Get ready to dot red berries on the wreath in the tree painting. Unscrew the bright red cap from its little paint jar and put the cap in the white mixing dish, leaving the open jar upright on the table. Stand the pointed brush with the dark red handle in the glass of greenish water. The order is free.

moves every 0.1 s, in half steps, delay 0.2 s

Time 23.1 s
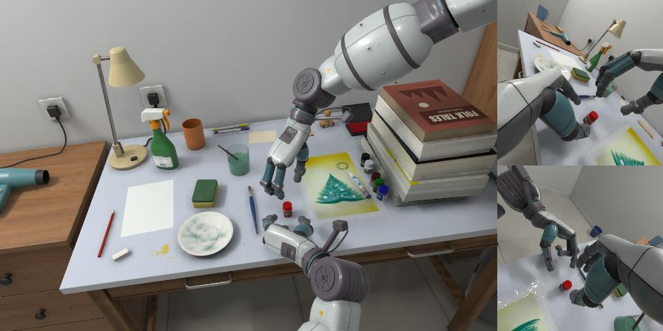C538 R517648411500600500424500435054t521520653i534595655m509595655e617529394 L513663395515542589599500484032t521478653i522406655m509446593e507699246

L501522528t500495500i500506500
L501524534t500495500e502494516
L501522534t501493499i501507499m500500499
L501522534t500501500i500501500m500499500
L504522534t500501500e486488520
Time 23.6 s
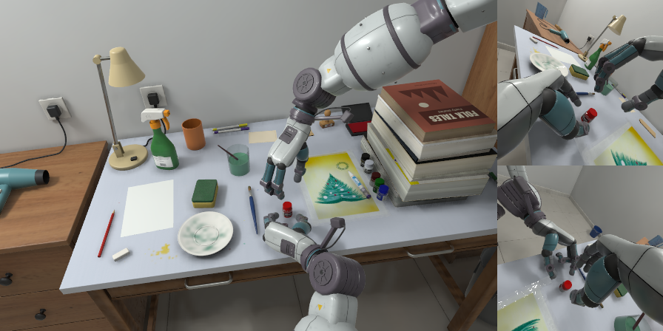C538 R517648411500600500424500435054t521520653i534595655m509595655e616528394 L513668401514542589599500484022t522472653i522412655m509446593e508698249

L504516528e472482521
L502512521e475486518
L500508511e486492509
L500502503
hold
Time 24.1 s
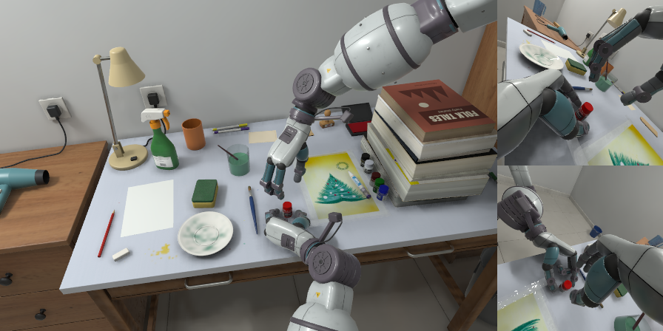C538 R517648411500600500424500435054t521520653i534595655m509595655e616529394 L514672408514542589599500484024t522473653i522412655m509445593e504695254

hold
Lt499499500i500503500
Lt500496500i501506500
Li501506500
Lt500496500i501506500
Lt499497500i500506500
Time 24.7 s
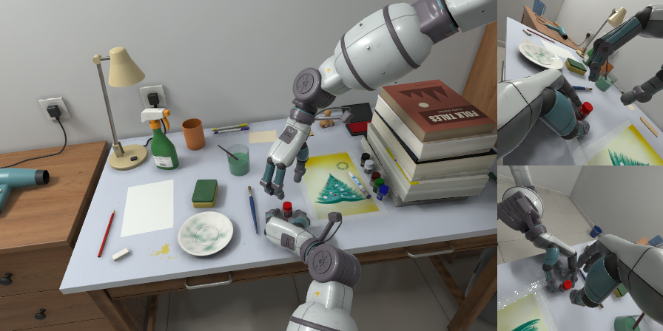C538 R517648411500600500424500435054t521520653i534595655m509595655e616529394 L514672408515542589599500484019t522471653i523416655m509445593e504695254

Lt499497500i500506500
Lt499496500i501506500
Lt499500500i500502500
Lt500490497i502511496m500501498
Lt501479494i503521492m500501496
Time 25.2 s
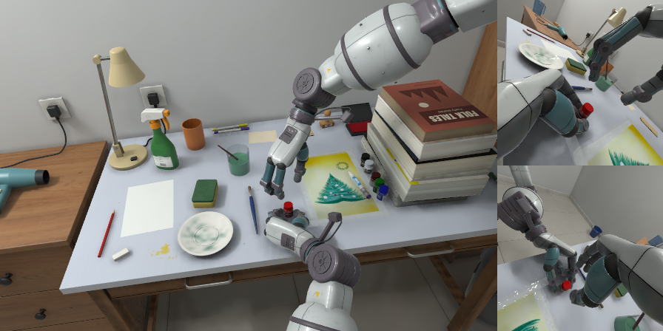C538 R517648411500600500424500435054t521520653i534595655m509595655e616529394 L514672408515542589599500484013t522467653i523423656m509445593e504695254

Lt501481495i503518494
Lt501487497i502512497m500500496
Lm500500496
Li502512496m500500496
Lm500500496
